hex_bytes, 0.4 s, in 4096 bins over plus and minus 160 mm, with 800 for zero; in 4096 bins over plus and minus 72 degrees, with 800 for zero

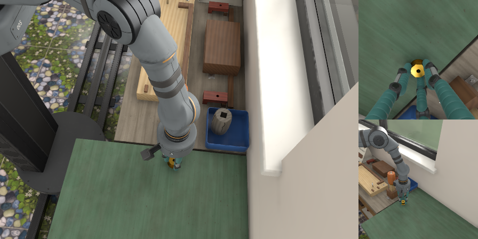R 30 852 331, 0 100 0, -97 0 24, 30. Base. Camera 872, 5 87 49, 100 -5 0

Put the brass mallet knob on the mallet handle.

8018027B3800800800FF2800800800
